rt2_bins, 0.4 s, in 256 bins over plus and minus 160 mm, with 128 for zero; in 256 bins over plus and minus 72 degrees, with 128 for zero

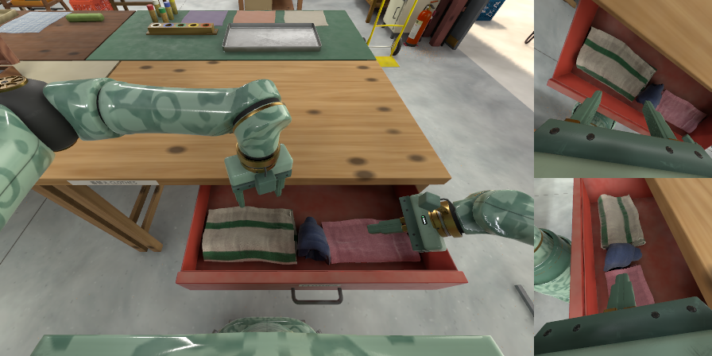R 359 -257 812, 14 68 -72, 98 -1 18, 0. L 399 16 901, -1 1 -100, 34 -94 -1, 72. Base. Head 0 54. Camera 170 0 1287, 58 0 -81, 0 -100 0

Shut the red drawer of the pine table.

0 117 131 127 128 124 128 255 128 128 128 128 128 128 88 128 128 128 128 128
